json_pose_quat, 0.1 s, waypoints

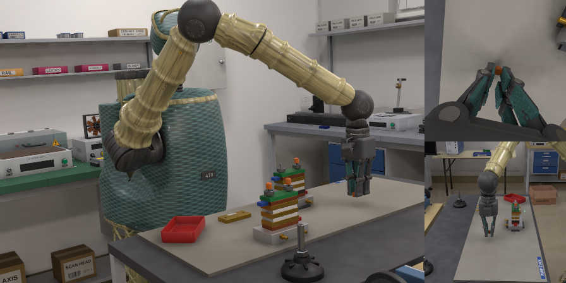R 676 158 53, -1 0 -100, -100 8 1, 13. Camera 1483 -972 410, -78 61 -15, 62 78 -6
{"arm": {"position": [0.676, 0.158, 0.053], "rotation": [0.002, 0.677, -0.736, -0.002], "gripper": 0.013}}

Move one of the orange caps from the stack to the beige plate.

{"arm": {"position": [0.677, 0.159, 0.031], "rotation": [-0.004, 0.680, -0.734, -0.004], "gripper": 0.000}}
